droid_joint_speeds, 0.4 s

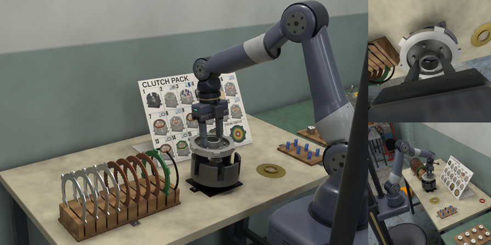R joints -18 33 84 3 73 13, 455 139 149, -19 -1 -98, 6 -100 0, 51. Torso joints 494. Base. Camera -586 985 749, 76 -53 -38, -56 -83 5

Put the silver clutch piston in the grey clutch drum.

[0.02, 0.01, 0.12, 0.00, -0.13, -0.03, 0.63, 0.000, 0.000, 0.000, 0.000]
